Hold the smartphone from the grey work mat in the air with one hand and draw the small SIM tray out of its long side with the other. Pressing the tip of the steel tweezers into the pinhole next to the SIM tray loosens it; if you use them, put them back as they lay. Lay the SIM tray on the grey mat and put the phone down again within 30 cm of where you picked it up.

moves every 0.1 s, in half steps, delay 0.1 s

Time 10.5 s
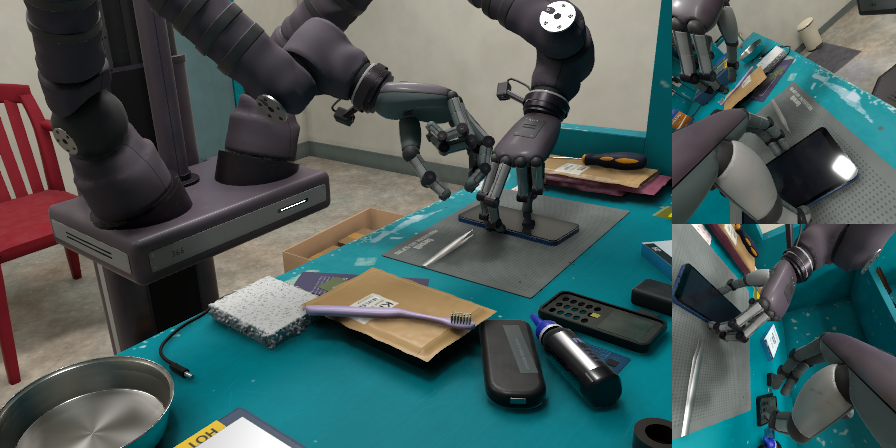C522 R529565441530578445595478521020t515524639i523559641m506560641r491532571l478532563e410475459 L554589475499600499571501570072t514501640i524415641m506415640r491463557l477465552e516489544

R525514508484482497500e513560425 L444500565
R525514508484482499500e511566425 L444500565
R525514508486482499500e512570427 L443500563500502500500
R525516508486480499500e512574429 L447500559
R525516508486480497500e512576433 L454500550
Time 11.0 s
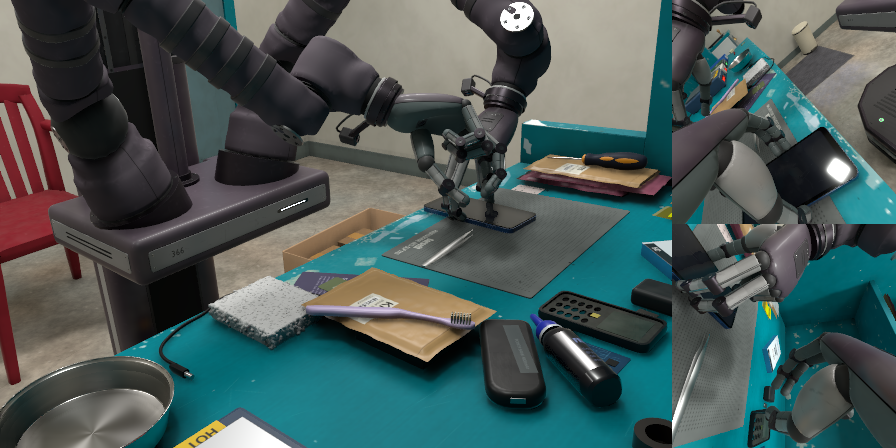C522 R535568442538571441591481536020t515524639i523559641m506560641r491532571l478532563e411486445 L542589488500600499572501569072t515501640i524415641m506415640r491463557l477465552e510480555

R525516508484480497500e512580435 L464500541
R525516508484480499500e513584439 L473500531t502494500m500503500
R525516508484480499500e513586443 L484500520t500498500i500501500m500501500
R525516506486482499500e512584451 Lt500501500i500499500m500499500
R523514506488484499500e512576459 Lt500503500i500497500m500497500
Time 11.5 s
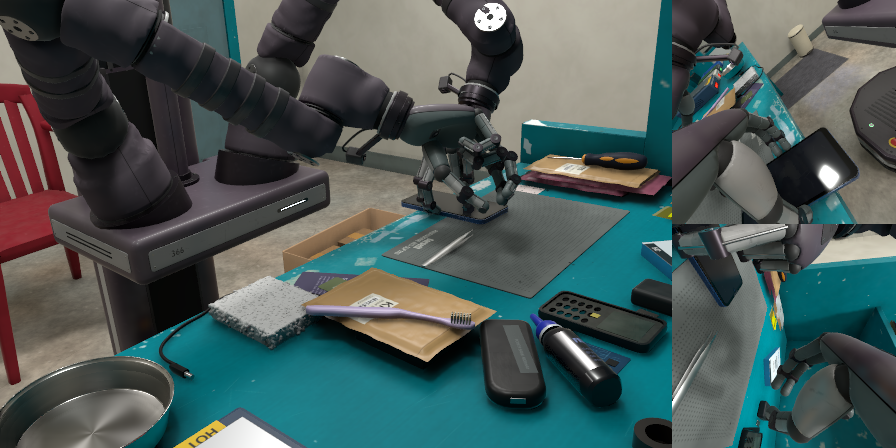C522 R540571443547564440585485550020t515524639i523559641m506560641r491532571l478532563e412501432 L535589496500600499573501569072t515502640i524415641m506414640r491463557l477465552e506476561

R521512506490488499500e513564469 Lt500505500i500495500m500495500
R514508505492492499500 Lt500506500i500494500m500494500r500502505l501502504
Lt500504500r500504508l501502505
Lr500504508l500502506
Lr500501506l500501506
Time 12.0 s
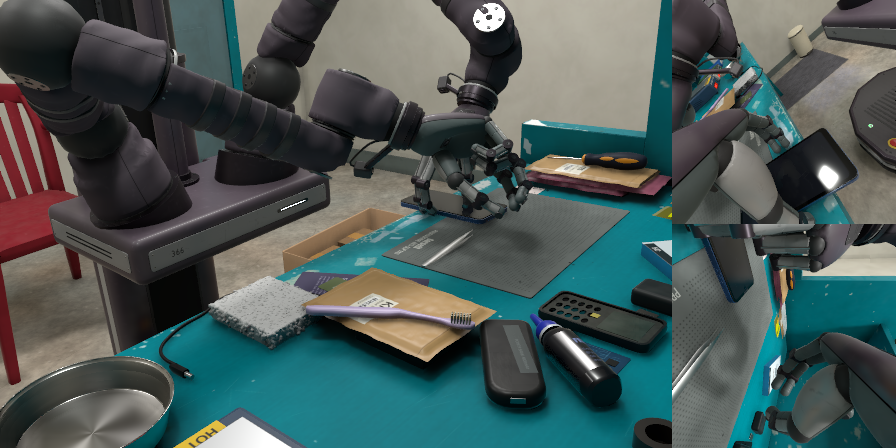C522 R545573444552560439580489558020t515524639i523559641m506560641r491532571l478532563e414512427 L535589496500600499573501569086t515509640i524408641m506408640r491466562l478466556e506476562

Lr500500504l500501505
Lr500500503
R505502506500498500500 L498490502l500501501
R515506513e519532492 L498474502
R528512522498496500500e533544491 L512462503502500500500
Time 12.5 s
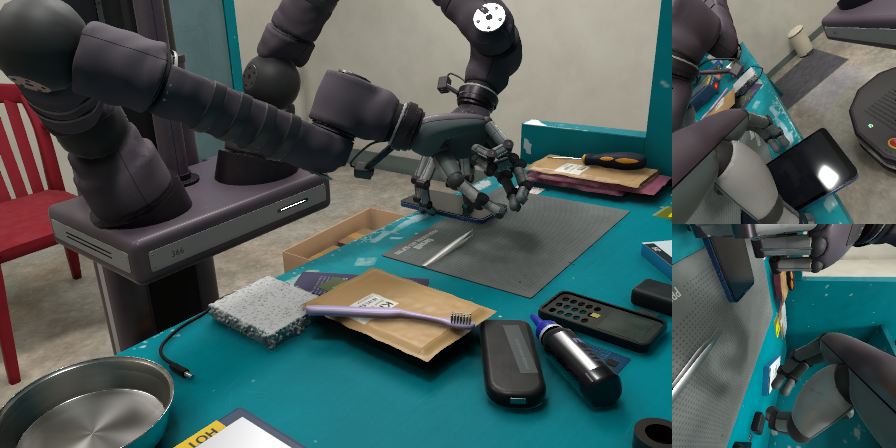C522 R545573444553560439580489559020t515524639i523559641m506560641r491532571l478532563e414512427 L535588496500600499573501569087t515509640i524407641m506407640r491468570l478468562e506476562

R541518530 L537460507504500496500
R547522536496496500500 L567468510507500493500
R552526540 L594482516509502491500
R552528538496496500500 L602498517509500493500
R552530538 L590516514507500493500
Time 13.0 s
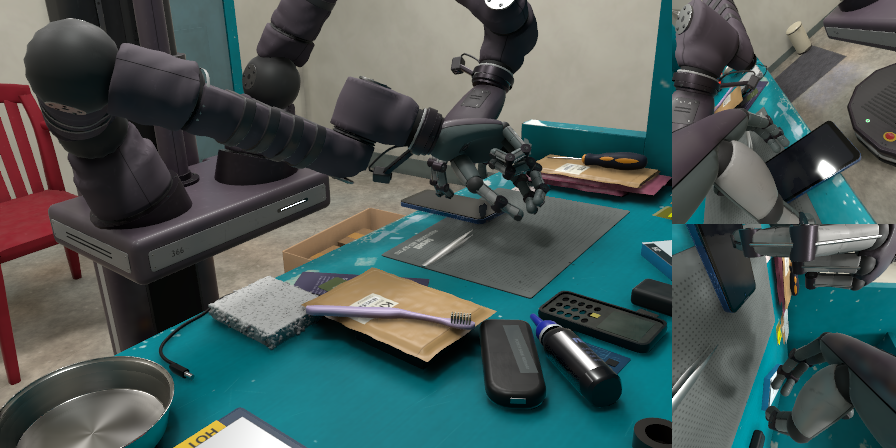C522 R553576449554559440579490561020t515524639i523559641m506560641r491532571l478532563e423519427 L544581497503600502573497569087t515509640i524407641m506407640r491468570l478469562e506476562

R545528536498494500500 L561526511505500493500
R539528533498496498500 L533528507
R531524527498496498500 L512522503
R522520522498496498500 L502518502
R515514515 L500512502
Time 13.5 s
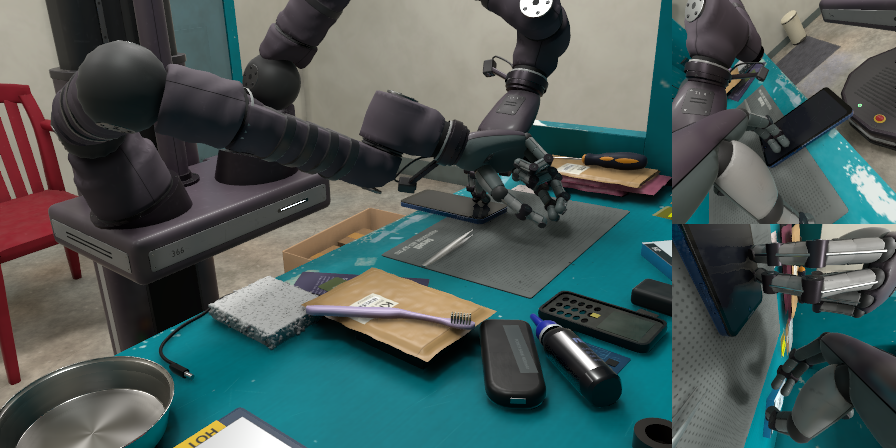C522 R562583456555558440577491563020t515524639i523559641m506560641r491532571l478532563e434526429 L556586499506600506573492568087t515509640i524407641m506407640r491468570l478469562e512481557

hold
hold
R500500502
L498510502
Lm500500501
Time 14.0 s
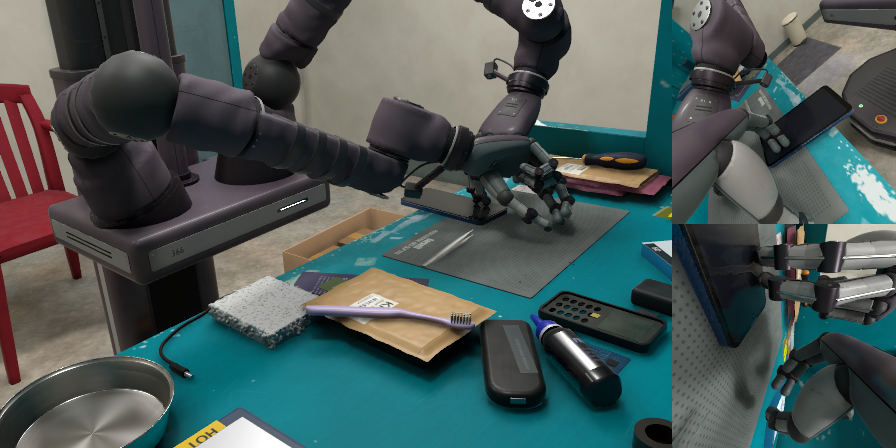C522 R565584458557557441576491564020t515524639i523559641m506560641r491532571l478532563e436528430 L557586499505600505573493568086t515509640i524408640m506407640r491468570l478469562e512481557

R498498502500502502500
R496490498508512501500 Li499499501
R491480495518524502500
R487468491526532502500
R481462488530536501500
R475460488530538501500
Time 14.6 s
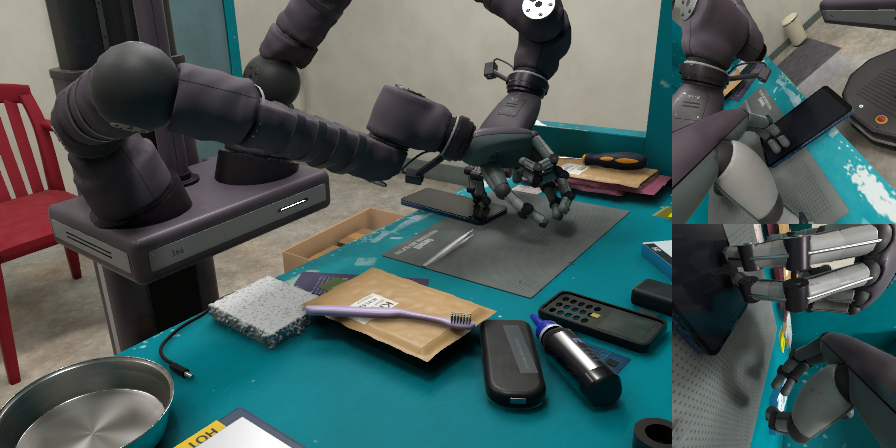C522 R563581456548564440584486552020t515524639i523559641m506560641r491532571l478532563e436526431 L556586499505600505573493568086t515509640i524408641m506408640r491468570l478469562e512481557

R469462489530538501500
R465462491530538501500 Li499498500
R463466493530538503500
R459470496530538503500
R458474498530538503500
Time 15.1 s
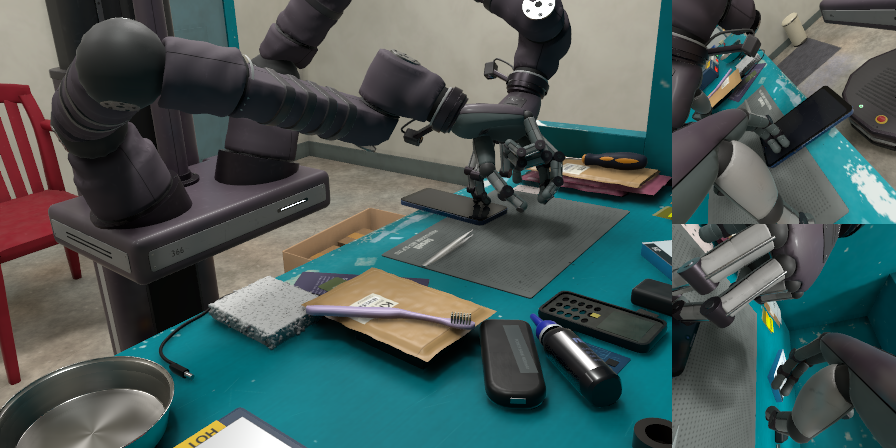C522 R555574454532578446595478524020t515524639i523559641m506560641r491532571l478532563e433519431 L556586499505600505573493568086t515509640i524408640m506408640r491468570l478469562e512481557

R456480498530538501500e488492497 Lm501499501
R456484500528538501500
R454490502528538501500
R452494504528538503500
R452500506530536503500 Li499498501
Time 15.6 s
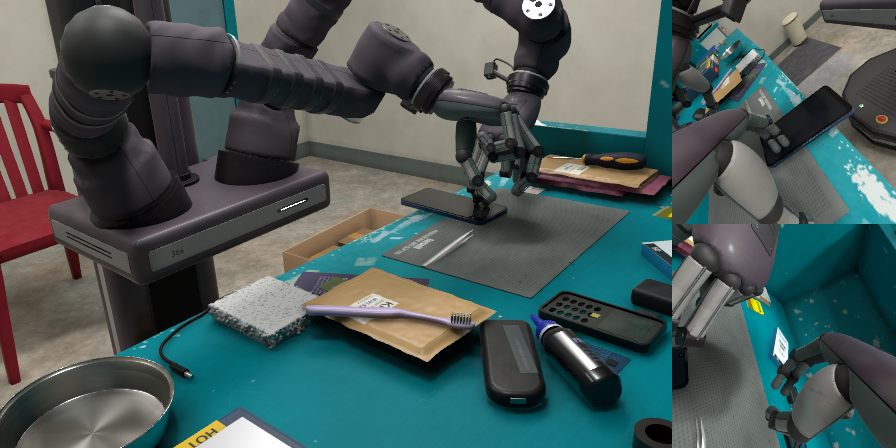C522 R545571454517589457597477492020t515524639i523559641m506560641r491532571l478532563e430516431 L557586499505600505573493568087t515509640i524407640m507408640r491468570l478469562e512481557

R454506506530536503500
R456514506530538503500
R459520508530538503500
R464528507530538501500 Li499500500
R470534507530536501500e503528490
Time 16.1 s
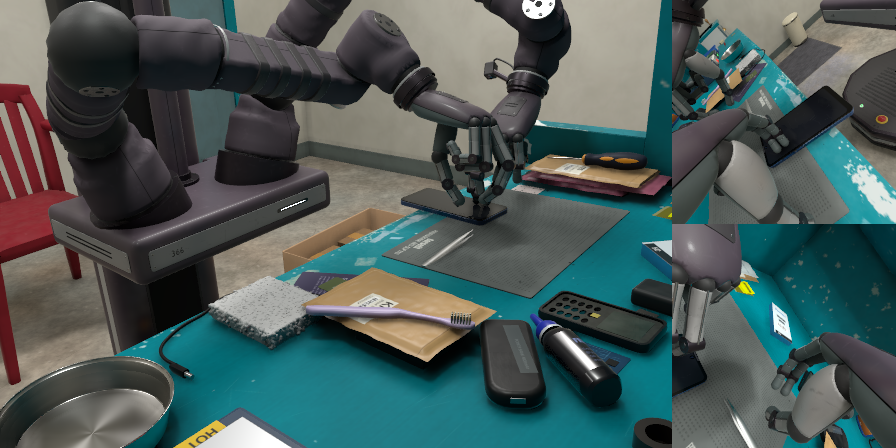C522 R535574456507597475591484462020t515524639i523559641m506560641r491532571l478532563e427515430 L557586499505600504573493568087t515509640i523406641m507408641r491468570l478469562e512481557

R478538504530538503500e507532489 Li500501500
R486536499528536503500e509532491
R492528499526532502500e512526495 Lm500498501
R496522500520526502500e510524495 Li500502501
R498512500512518501500e508516497
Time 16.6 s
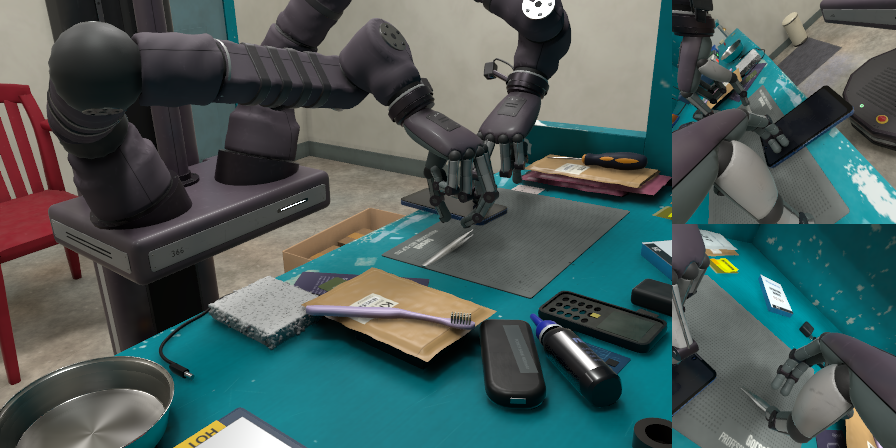C522 R531581457502600495578496438020t515524639i523559641m506560641r491532571l478532563e427520428 L556586499505600504573493568087t515509640i523406640m507408640r491468570l478469562e512481557

hold
R500502502502502500500
Lm499497500
Li500503500
hold
R500506502
R500520500
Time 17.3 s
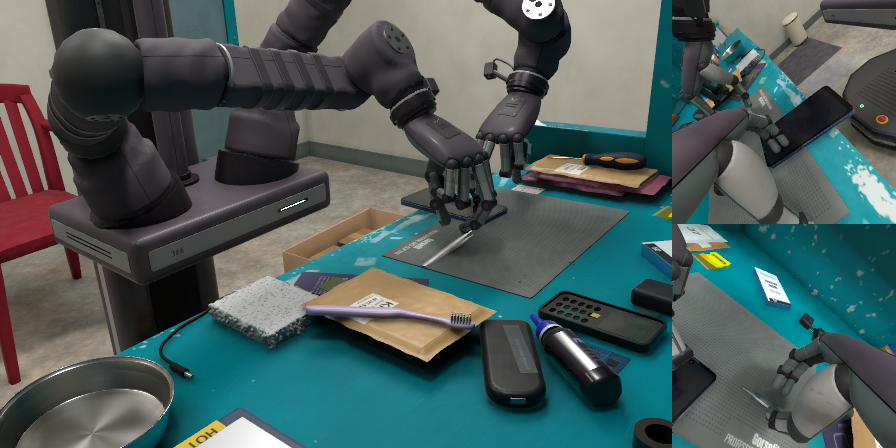C522 R531583458501600499575499434020t515524639i523559641m506560641r491532571l478532563e428521428 L556586499505600505573493568087t515509640i523406640m506407640r491468570l478469562e512481557

R502530500 Li500503501m500498501
R500530500498502500500 Li501504501
R500522500
R500516502
R500510502500500500500
